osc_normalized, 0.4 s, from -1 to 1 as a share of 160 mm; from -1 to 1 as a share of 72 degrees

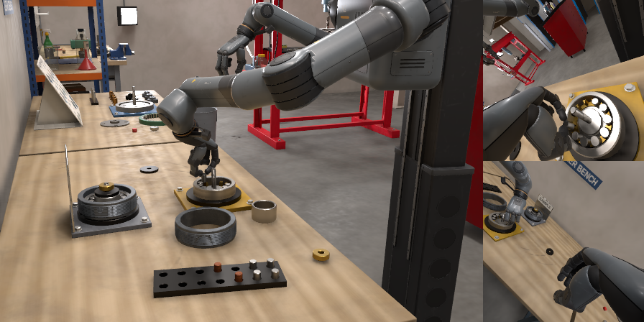R 356 -467 267, 0 -1 -100, 95 33 0, 17, tips 17 30 124, 25 63 125, 6 63 125, -13 40 67. L 487 -78 64, 6 -8 -99, 63 77 -2, 1, tips 17 -32 108, 25 -56 109, 6 -44 67, -13 -42 60. Camera 574 1158 492, -15 -94 -30, -99 15 0

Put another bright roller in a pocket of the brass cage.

[0.000, 0.000, 0.000, 0.000, 0.000, 0.000, 0.65, 0.000, 0.000, 0.000, 0.000, 0.000, 0.000, 0.000, 0.000, 0.000, 0.000, 0.000, 0.000, 0.001, -0.001, -0.033, 0.008, 0.006, 0.000, 0.99, 0.000, 0.000, 0.000, 0.000, 0.000, 0.000, 0.000, 0.000, 0.000, 0.000, 0.000, 0.000]
